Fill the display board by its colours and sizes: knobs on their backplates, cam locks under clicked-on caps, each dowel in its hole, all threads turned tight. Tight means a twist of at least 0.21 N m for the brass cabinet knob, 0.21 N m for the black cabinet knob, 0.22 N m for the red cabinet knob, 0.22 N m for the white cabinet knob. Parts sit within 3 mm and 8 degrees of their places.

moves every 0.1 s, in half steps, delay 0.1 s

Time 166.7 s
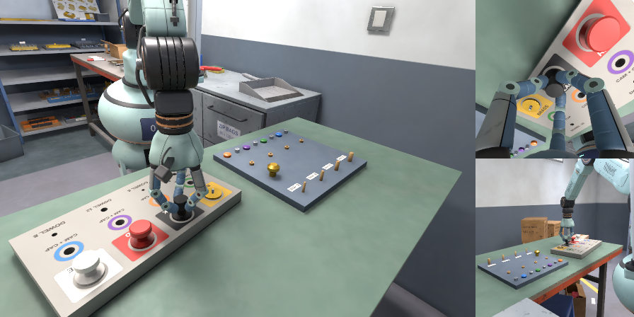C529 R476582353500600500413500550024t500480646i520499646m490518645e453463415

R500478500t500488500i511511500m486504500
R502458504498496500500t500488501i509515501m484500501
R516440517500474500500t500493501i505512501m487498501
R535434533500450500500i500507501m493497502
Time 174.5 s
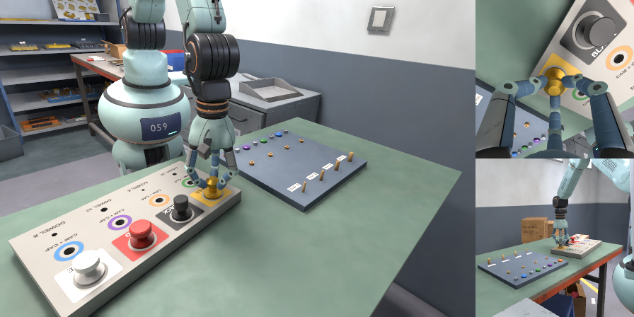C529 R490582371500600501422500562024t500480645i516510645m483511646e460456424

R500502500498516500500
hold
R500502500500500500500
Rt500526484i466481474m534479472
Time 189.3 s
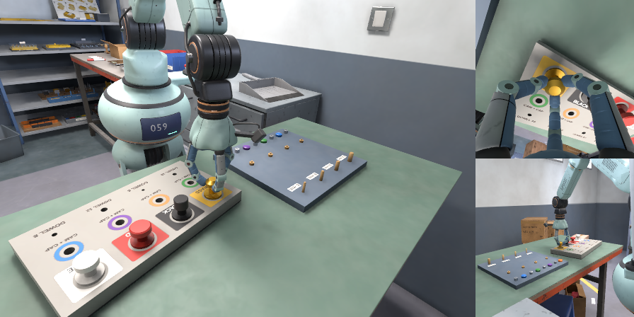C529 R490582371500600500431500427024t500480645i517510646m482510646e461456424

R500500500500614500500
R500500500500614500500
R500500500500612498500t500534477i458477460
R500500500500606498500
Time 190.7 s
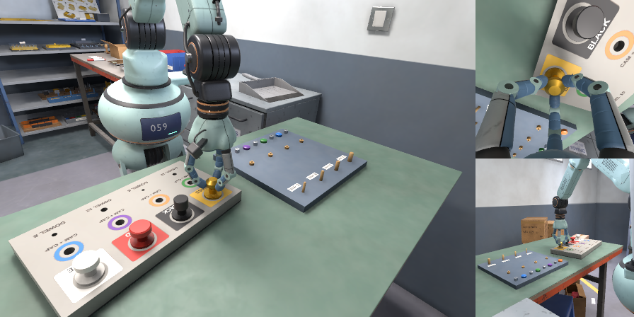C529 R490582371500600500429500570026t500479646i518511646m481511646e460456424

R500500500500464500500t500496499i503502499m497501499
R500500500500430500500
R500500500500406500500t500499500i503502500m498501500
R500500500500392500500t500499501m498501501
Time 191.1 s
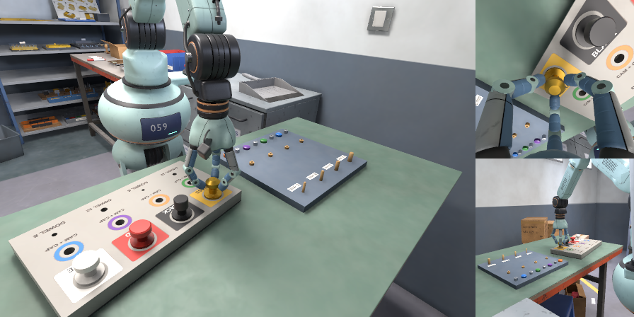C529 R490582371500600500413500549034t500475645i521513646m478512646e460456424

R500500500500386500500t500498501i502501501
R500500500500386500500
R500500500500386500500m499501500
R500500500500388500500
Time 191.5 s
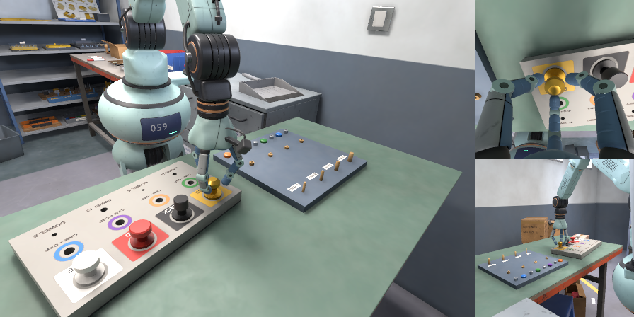C529 R490582371500600500405500467038t500473646i524514647m476513647e460456424

R500500500500386500500
R500500500500386502500
R500500500500388502500
R500500500500386500500
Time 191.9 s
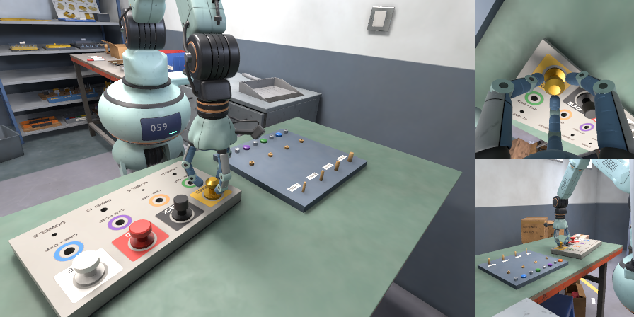C529 R490582371500600500463500407039t500473646i524514647m476514647e460456424

R500500500500386500500
R500500500500386500500
R500500500500388502500
R500500500500388502500
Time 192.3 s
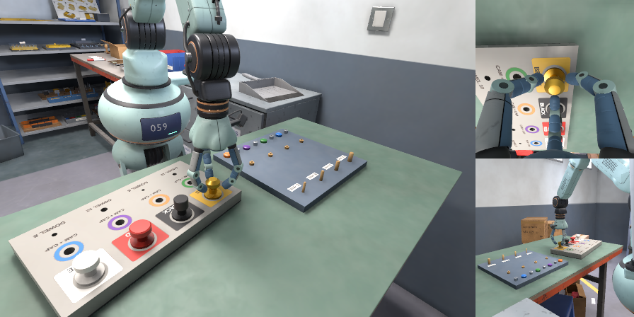C529 R490582371500600500546500411039t500473646i524514647m476514647e460456424

R500500500500388500500
R500500500500386500500
R500500500500388502500
R500500500500388502500
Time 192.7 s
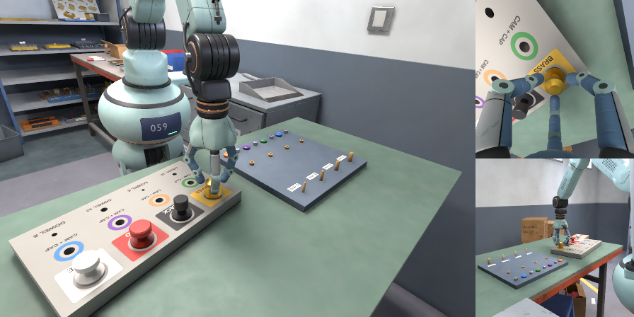C529 R490582371500600500597500477039t500473646i524514647m476514647e460456424

R500500500500384500500
R500500500500386500500
R500500500500388500500
R500500500500386502500
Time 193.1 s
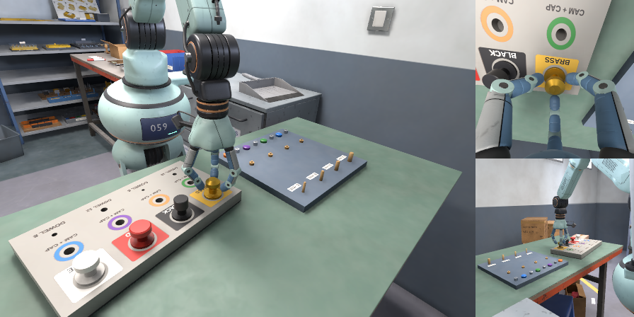C529 R490582371500600500581500558039t500473646i524514647m476514647e460456424

R500500500500386502500
R500500500500388500500
R500500500500400500500
R500500500500414500500
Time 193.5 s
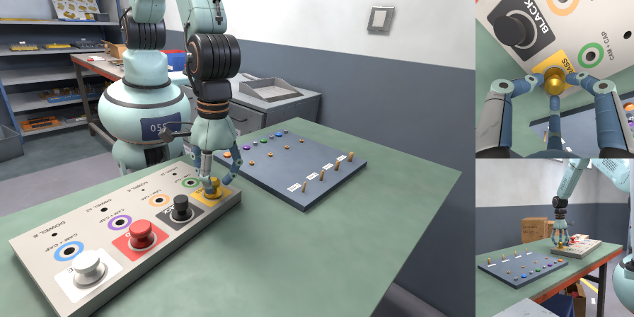C529 R490582371500600500509500600039t500473646i524514647m476514647e460456424

R500500500500448500500
hold
hold
hold
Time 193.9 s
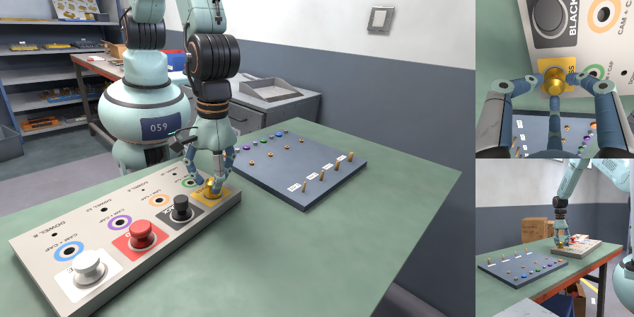C529 R490582371500600500468500595039t500473646i524514647m476514647e460456424

Rt500504500i495497500m504498500
hold
Rt500504500i495497500m504497500
Rt500504500i495497500m504497500
Rt500504500i499499499m504497500
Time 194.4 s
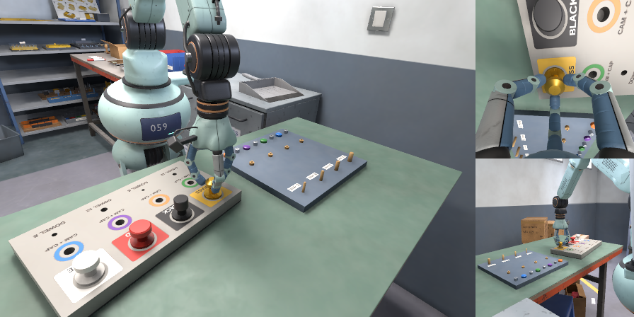C529 R490582371500600500469500595031t500476646i520512647m479512647e460456424

Rt500501500i498498499m501500500
Rt500514494i480488489m519490490
R500500500t500525486i467481477m531482478
R500500500500518500500t500526484i466480474m533481475
R500498500500552500500m532482476
R500498500500584500500i467482475
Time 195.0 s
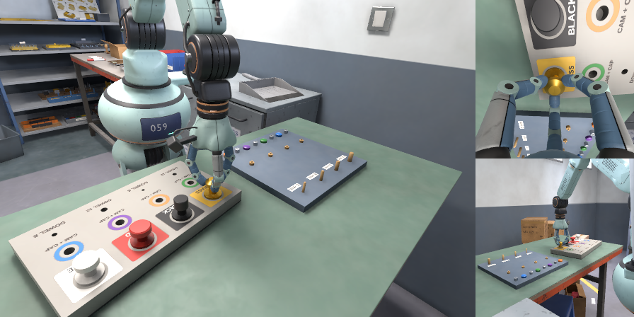C529 R490582371500600500474500597025t500480646i518510646m482510646e460456424

R500498500500604500500t500525486
R500498500498610498500t500528483i463480470m535480472
R500498500498612498500t500531480i460478465m538478467
R500498500500612500500t500534477i457476460m541476462
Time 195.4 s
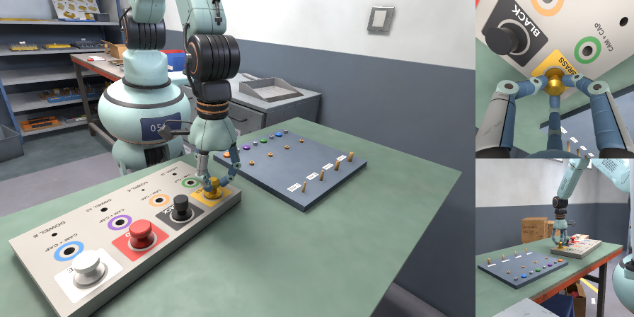C529 R490582371500600500545500589025t500480645i518510646m482510646e460456424

R500498500500614500500m541476461
R502498500500614500500
R500498500500614500500
R500498500500612498500
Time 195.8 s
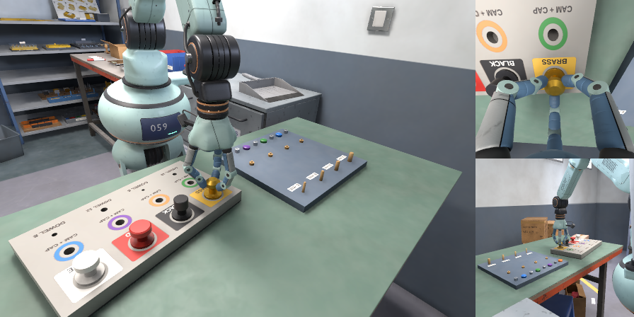C529 R490582371500600500597500524024t500480645i517510646m482510646e460456424

R500498500500614498500
R500498498500614500500
R500498498500614500500
R500498500500614500500
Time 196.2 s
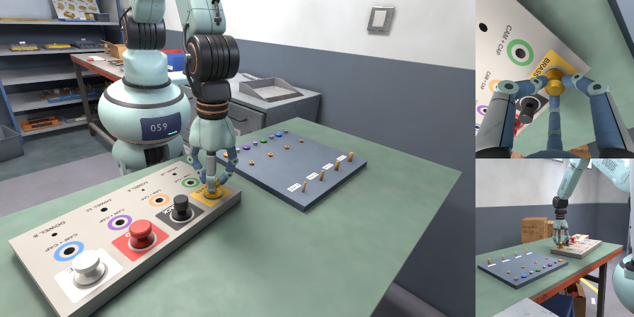C529 R490582371500600501582500443024t500480645i517510646m482510646e460456424

R500498500500612500500
R500498498500614500500
R500498498500614500500
R500498500500612500500
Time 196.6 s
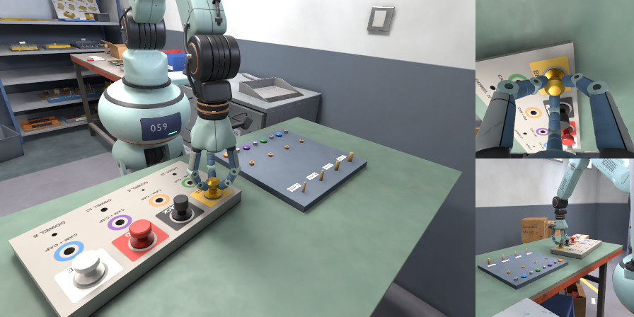C529 R490582371500600501510501400024t500480645i517510646m482510646e460457424

R498500500498614500500
R498500500498612500500
R498498500500612498500
R498500500500616498500
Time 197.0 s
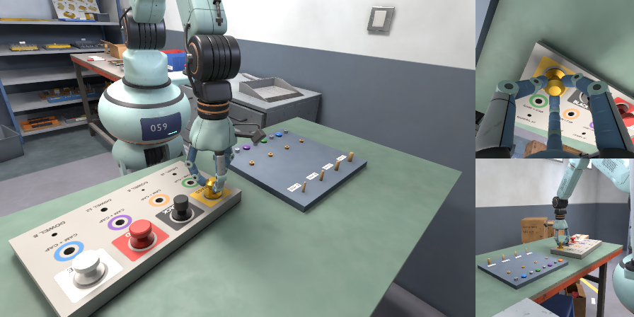C529 R490582371500600500432500427024t500480645i517510646m482510646e461456424

R500500500500614500500
R500500500500614500500
R500500500500612500500
R500500500500608500500
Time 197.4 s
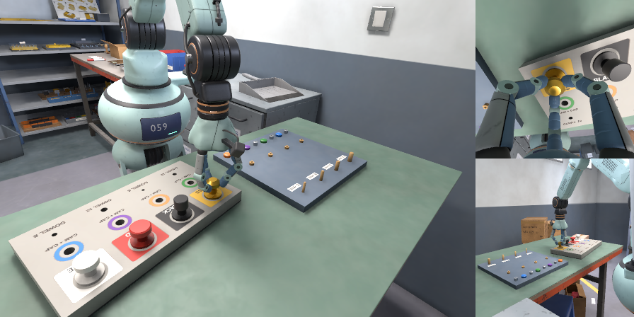C529 R490582371500600500400500505024t500480645i517510646m482510646e460457424

R500500500500596498500
R500500500500568498500
R500500500500532500500
Rt500529482i461480468m538480469
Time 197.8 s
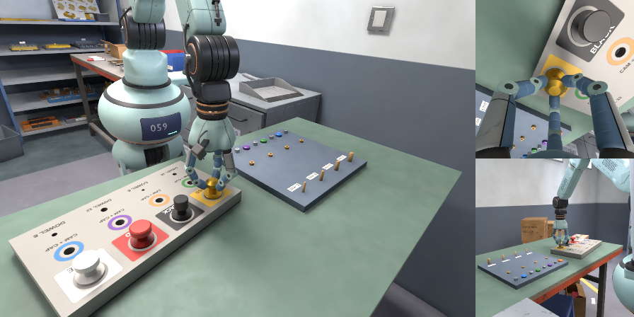C529 R490582371500600500426500567024t500480645i517510646m482510646e460457424

Rt500524487i467483476m533483477
hold
R500498502t500513494i481490490m518490490
Rt500501500i499500500m501500500
R500498500t500498500i501501500m499501500
Rt500497500i503502500m497502500
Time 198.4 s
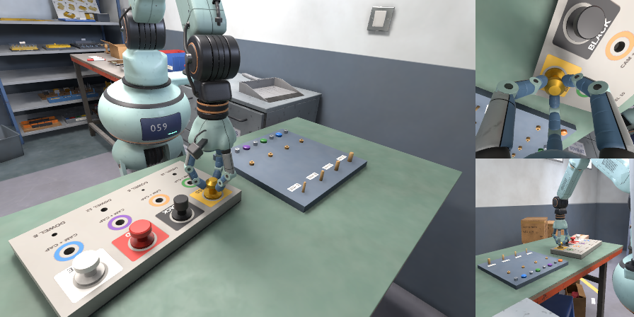C529 R490582371500600500428500570026t500479646i518511647m481510646e460456424

R500500500500482500500t500497499m497502499
R500500500500448500500
R500500500500416500500t500499500i503502500m498501500
R500500500500396500500t500498501m498501501
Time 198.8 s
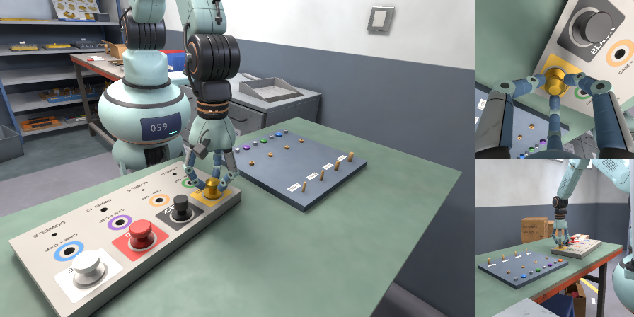C529 R490582371500600500421500562033t500476645i521512647m478512646e460456424

R500500500500390500500t500498501
R500500500500388500500t500498501
R500500500500386500500i501500500
R500500500500386502500t500499500
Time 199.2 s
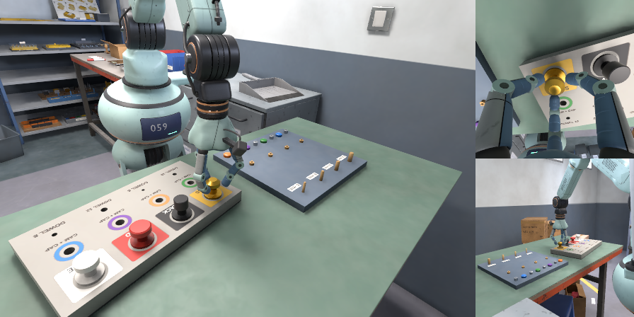C529 R490582371500600500402500478038t500473646i524514647m476513646e460456424

R500500500500388502500t500499500
R500500500500386500500
R500500500500386500500
R500500500500388500500
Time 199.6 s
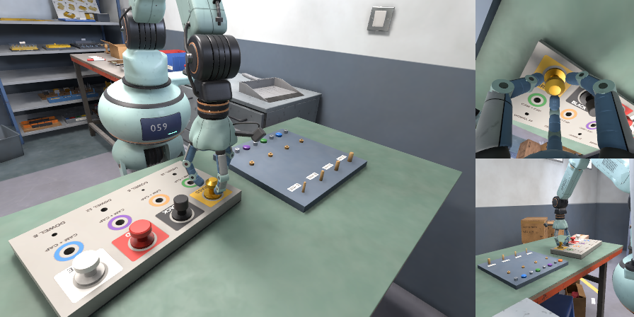C529 R490582371500600500453500411039t500472646i524514647m476513647e460456424

R500500500500386500500
R500500500500388502500
R500500500500388502500
R500500500500386500500
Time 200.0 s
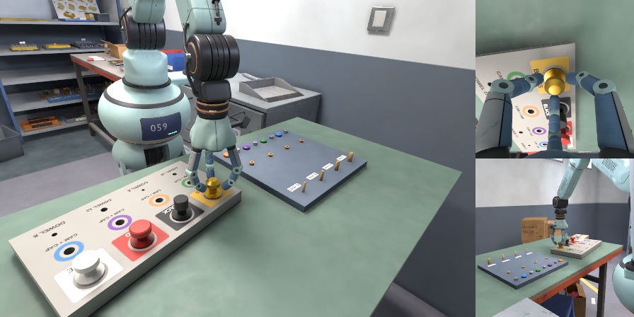C529 R490582371500600500536500407039t500472646i524514647m476513647e460456424

R500500500500386500500
R500500500500386502500
R500500500500388502500
R500500500500388500500
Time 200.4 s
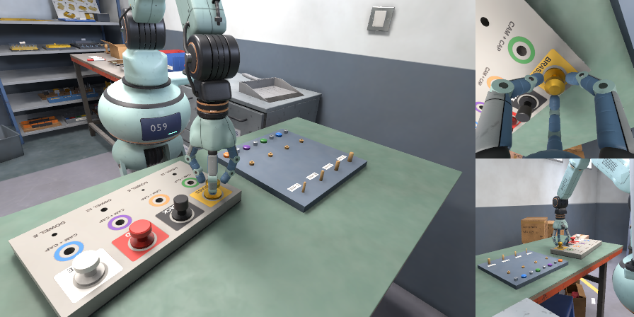C529 R490582371500600500595500467039t500472646i524514647m476513647e460456424

R500500500500388500500
R500500500500388502500
R500500500500388502500
R500500500500388500500
